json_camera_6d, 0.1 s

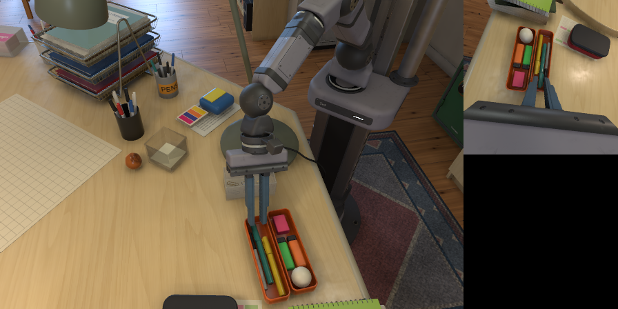R 59 148 790, 3 96 29, -97 9 -21, 17. Camera 732, 0 -68 -73
{"arm": {"position": [0.059, 0.148, 0.790], "rotation": [0.224, 0.279, -0.934, -0.974, 0.093, -0.206], "gripper": 0.017}}

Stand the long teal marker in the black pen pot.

{"arm": {"position": [0.058, 0.156, 0.798], "rotation": [0.225, 0.279, -0.934, -0.974, 0.093, -0.207], "gripper": 0.017}}
